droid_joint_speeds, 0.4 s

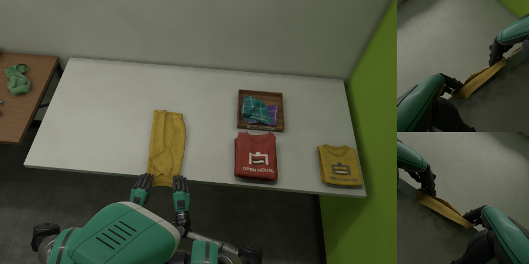R joints 35 38 -82 97 -76 -61 120, 507 -51 765, 84 18 -52, 51 11 86, 96, tips 15 -9 124, 21 103 125, 4 103 125, -13 103 122, -28 101 104. L joints 37 43 -85 99 -76 -62 123, 501 75 766, 83 -19 -52, -51 11 -85, 96, tips 15 9 124, 21 -102 125, 4 -103 125, -13 -103 122, -27 -101 104. Torso joints 229. Base. Camera -199 -185 2262, 57 3 -82, 9 -100 2

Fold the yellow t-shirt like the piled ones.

[-0.01, 0.05, 0.01, 0.11, 0.03, -0.01, -0.07, 0.05, 0.000, 0.000, 0.000, 0.003, -0.002, 0.001, 0.000, 0.000, 0.000, 0.000, 0.000, 0.000, 0.000, 0.000, 0.000, -0.01, 0.05, 0.01, 0.10, 0.03, -0.01, -0.06, 0.05, 0.000, 0.000, 0.000, 0.000, 0.000, 0.000, 0.001, 0.003, 0.002, 0.000, 0.000, 0.000, 0.000, 0.000, 0.000, 0.000, 0.000, 0.000, 0.000]
